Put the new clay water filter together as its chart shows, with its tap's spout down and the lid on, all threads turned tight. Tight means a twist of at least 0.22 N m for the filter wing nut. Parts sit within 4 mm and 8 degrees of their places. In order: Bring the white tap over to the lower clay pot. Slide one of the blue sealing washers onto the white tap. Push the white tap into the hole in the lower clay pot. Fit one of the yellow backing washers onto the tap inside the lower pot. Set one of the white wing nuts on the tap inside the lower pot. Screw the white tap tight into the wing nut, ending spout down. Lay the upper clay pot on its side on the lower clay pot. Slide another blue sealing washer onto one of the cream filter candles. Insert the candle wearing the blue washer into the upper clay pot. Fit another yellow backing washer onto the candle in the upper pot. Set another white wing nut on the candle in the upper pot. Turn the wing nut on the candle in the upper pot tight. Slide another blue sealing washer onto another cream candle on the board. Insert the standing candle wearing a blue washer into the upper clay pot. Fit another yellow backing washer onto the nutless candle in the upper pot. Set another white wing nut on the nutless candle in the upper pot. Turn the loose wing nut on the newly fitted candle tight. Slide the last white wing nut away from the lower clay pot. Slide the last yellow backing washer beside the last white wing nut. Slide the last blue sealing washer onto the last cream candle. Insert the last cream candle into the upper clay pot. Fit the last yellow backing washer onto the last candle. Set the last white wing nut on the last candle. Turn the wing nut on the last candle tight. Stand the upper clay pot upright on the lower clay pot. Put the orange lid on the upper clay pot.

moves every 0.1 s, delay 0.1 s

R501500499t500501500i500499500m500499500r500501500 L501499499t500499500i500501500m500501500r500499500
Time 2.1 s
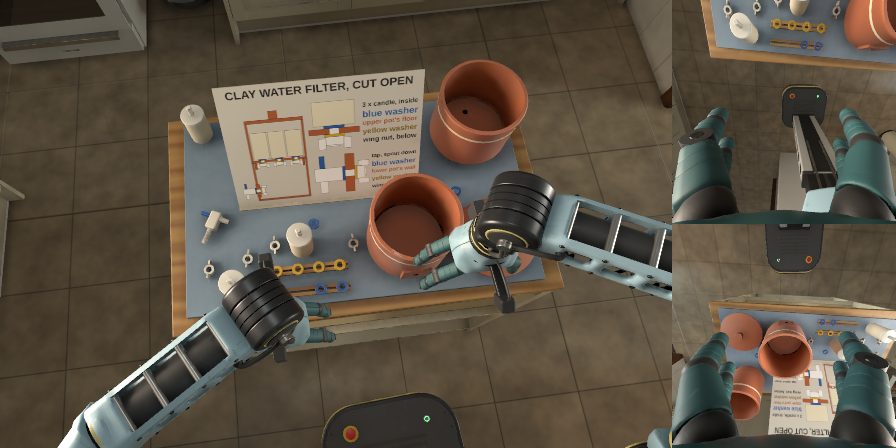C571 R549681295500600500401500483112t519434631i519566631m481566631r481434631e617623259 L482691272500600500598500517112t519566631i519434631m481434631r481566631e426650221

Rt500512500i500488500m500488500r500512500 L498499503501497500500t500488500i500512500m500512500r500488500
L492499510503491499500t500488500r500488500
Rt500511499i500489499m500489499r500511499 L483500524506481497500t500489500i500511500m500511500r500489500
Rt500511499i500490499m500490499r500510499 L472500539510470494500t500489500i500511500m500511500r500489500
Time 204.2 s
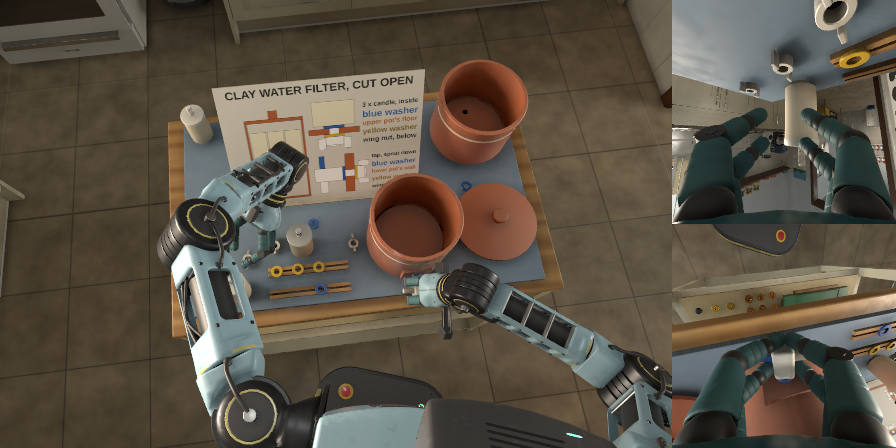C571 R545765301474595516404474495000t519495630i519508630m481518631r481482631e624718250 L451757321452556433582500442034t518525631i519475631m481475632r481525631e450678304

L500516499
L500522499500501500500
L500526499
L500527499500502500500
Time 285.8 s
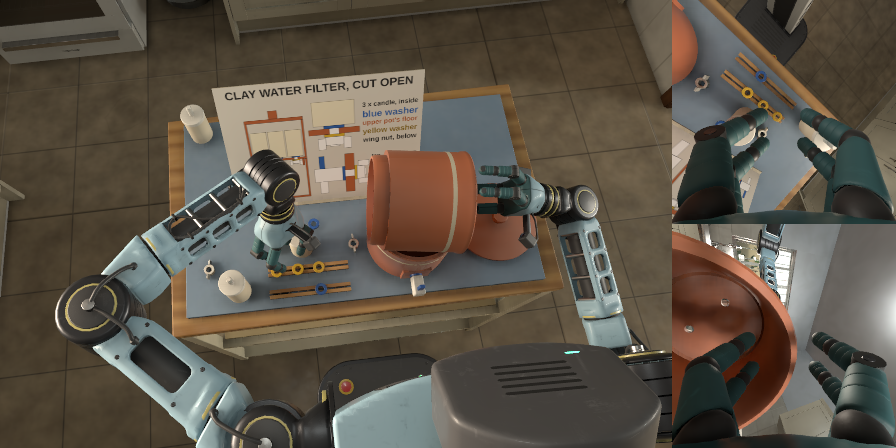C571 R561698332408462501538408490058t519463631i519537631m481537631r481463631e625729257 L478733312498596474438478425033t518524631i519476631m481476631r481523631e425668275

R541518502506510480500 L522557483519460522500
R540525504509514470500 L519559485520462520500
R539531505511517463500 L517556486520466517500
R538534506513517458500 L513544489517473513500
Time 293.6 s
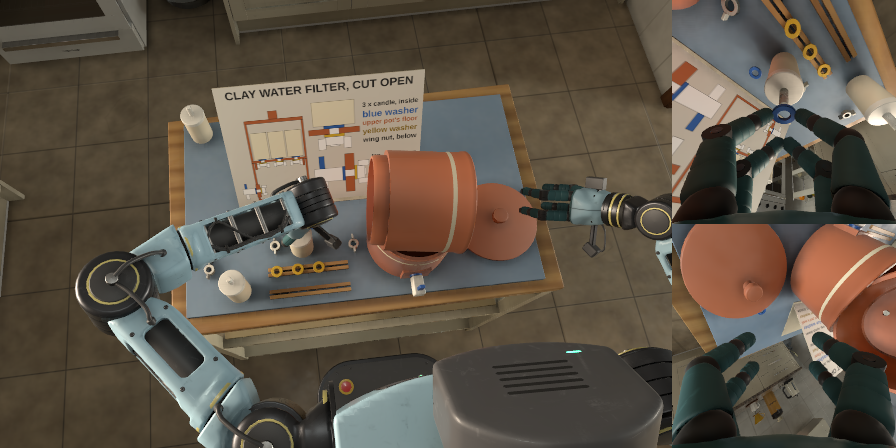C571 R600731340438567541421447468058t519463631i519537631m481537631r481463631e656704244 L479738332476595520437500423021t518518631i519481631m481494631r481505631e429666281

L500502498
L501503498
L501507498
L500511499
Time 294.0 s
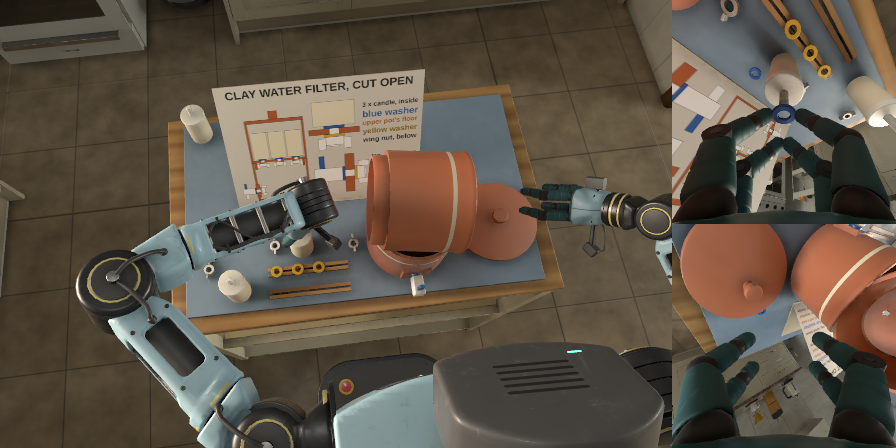C571 R600731340438567541421447468058t519463631i519537631m481537631r481463631e656704244 L479739332476595520437500423021t518518631i519481631m481494631r481505631e430665282

L499513499
L499513499
L499509499
L500505499
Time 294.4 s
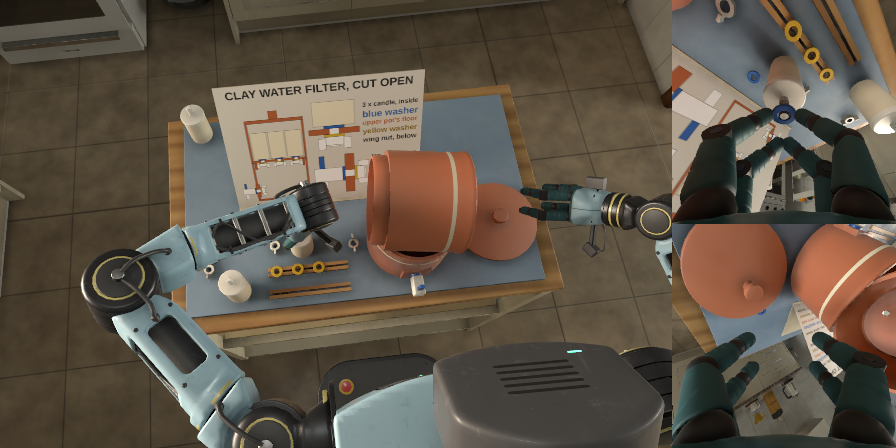C571 R600731340438567541421447468058t519463631i519537631m481537631r481463631e656704244 L479743332476595519437500423021t518518631i519481631m481494631r481505631e430667282

hold
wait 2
Lt500496499i500506498m500506497r500494497
Lt500499499i500502499m500502499r500498499
L499500499t500501500i500499500m500499500r500501500
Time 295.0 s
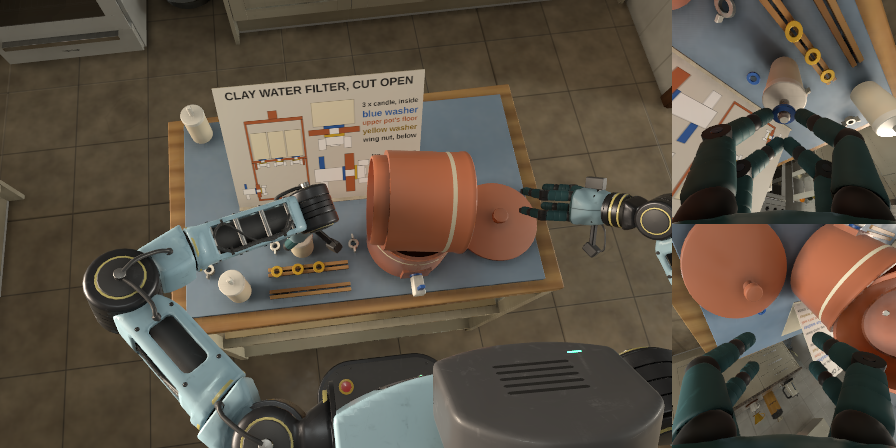C571 R600731340438567541421447468058t519463631i519537631m481537631r481463631e656704244 L479744332476595520437500423021t518518631i519481631m481494631r481506631e431668282

Lt500503500i500497500m500497500r500503500
Lt500505500i500495500m500495500r500505500
Lt500516500i500484500m500477500r500524500
Lt500518500i500482500m500473500r500529500
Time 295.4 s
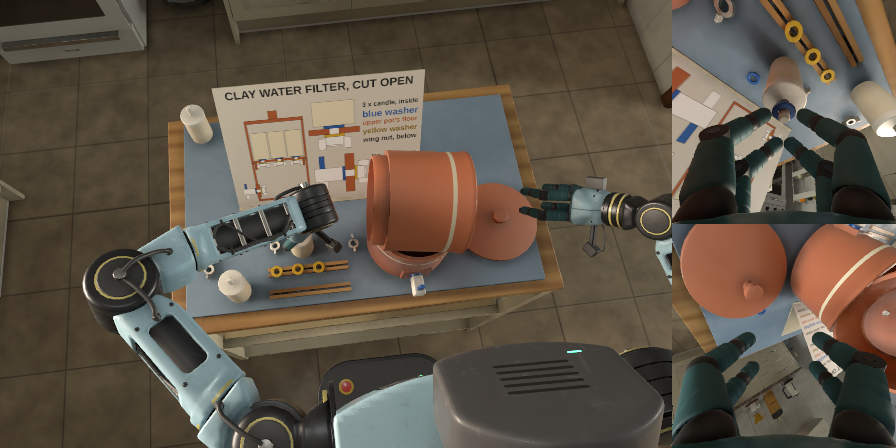C571 R600731340438567541421447468058t519463631i519537631m481537631r481463631e656704244 L479744332476595520437500423027t518522631i519478631m481491631r481508631e430668282

Lt500511500i500489500
Li500495500m500488499r500512499
hold
hold
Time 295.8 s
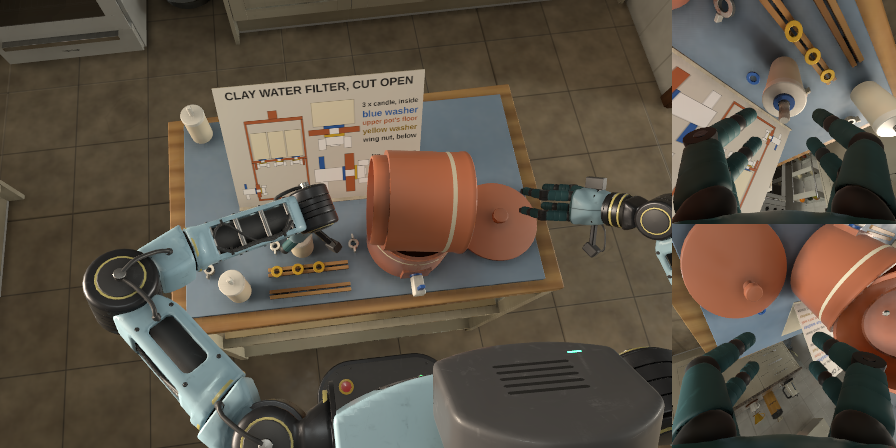C571 R600731340438567541421447468058t519463631i519537631m481537631r481463631e656704244 L479744332476595520437500423058t518537631i519464631m481465631r481535631e430668282

L500500499
L500501499
L500502499
L500504499
L500506498499500499500
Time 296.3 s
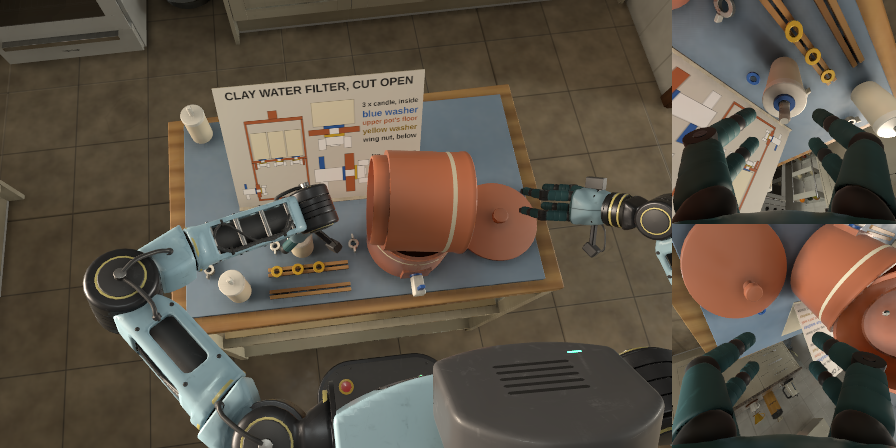C571 R600731340438567541421447468058t519463631i519537631m481537631r481463631e656704244 L479744332476595520437500423058t518537631i519463631m481463631r481537631e431668282

L500508498498500497500
L501507497496500495500
L502506497494500492500
L503504496492500490500
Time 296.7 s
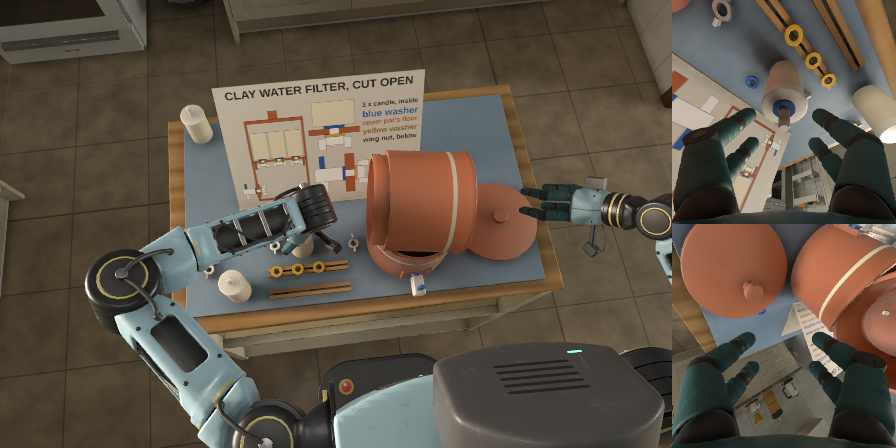C571 R600731340438567541421447468058t519463631i519537631m481537631r481463631e656704244 L479747331478596518437500423058t518537631i519463631m481463631r481537631e430669282

L503503496491500488500
L504502496491500488500
L503503496491500488500
L503506497493500490500
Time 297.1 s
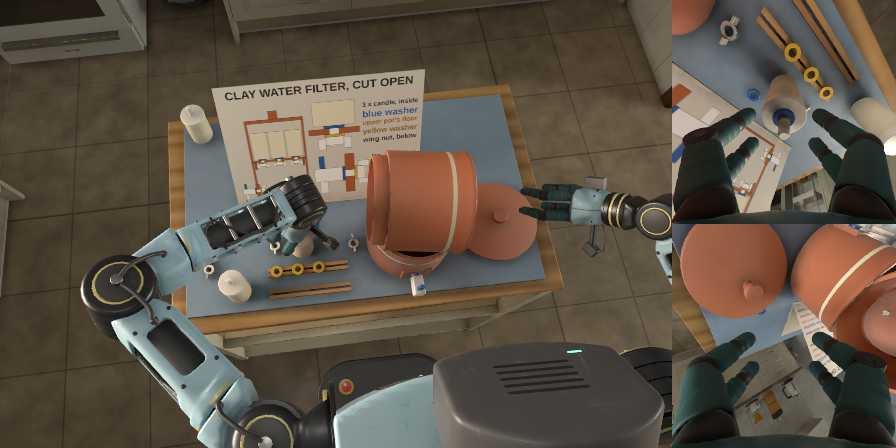C571 R600731340438567541421447468058t519463631i519537631m481537631r481463631e656704244 L481748330490599508437500423058t518537631i519463631m481463631r481537631e429670281

L502510497494500492500
L501516497
L501519498
L500519498
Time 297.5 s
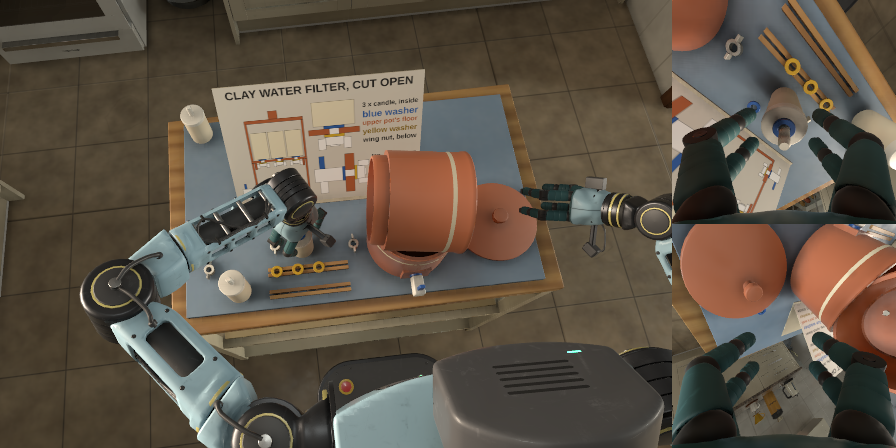C571 R600731340438567541421447468058t519463631i519537631m481537631r481463631e656704244 L482751329499600501437500423058t518537631i519463631m481463631r481537631e429672280

L500515499
L500509499
hold
hold
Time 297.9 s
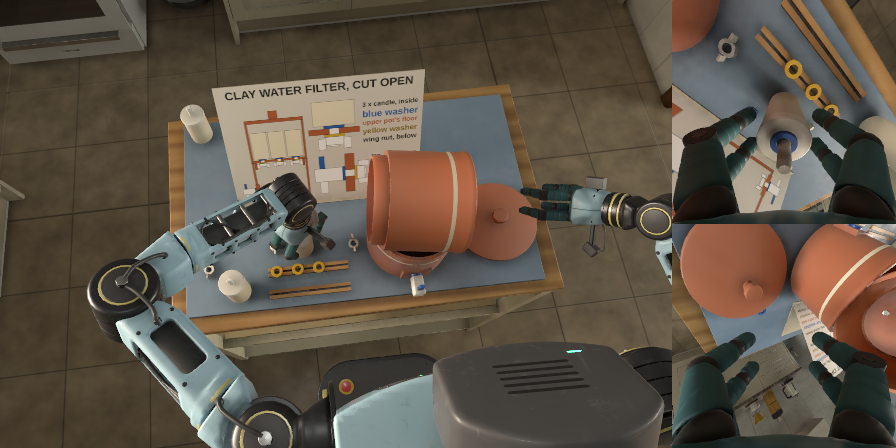C571 R600731340438567541421447468058t519463631i519537631m481537631r481463631e656703244 L482756329500600500437500423058t518537631i519463631m481463631r481537631e429674280

hold
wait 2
Le498514495
Le497526490
Le499538487
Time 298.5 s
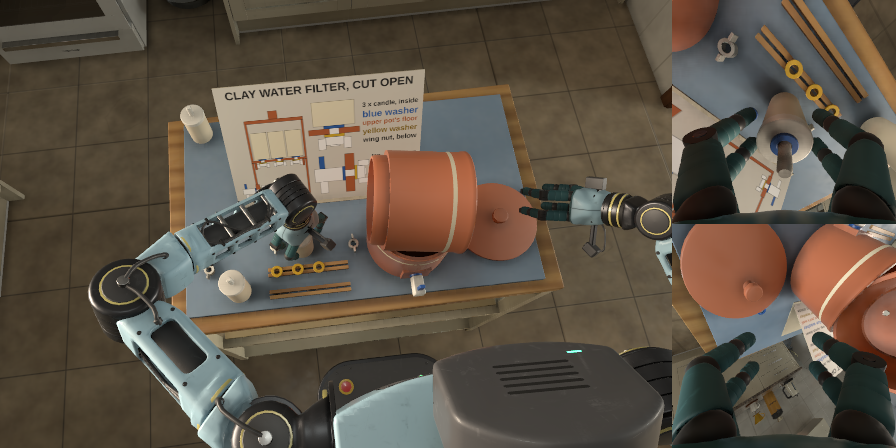C571 R600731340438567541421447468058t519463631i519537631m481537631r481463631e656704244 L482757329500600501437500423058t518537631i519463631m481463631r481537631e429675280

Le500539485
L498500499500500500500e503539485
Le505538485
Le509539486
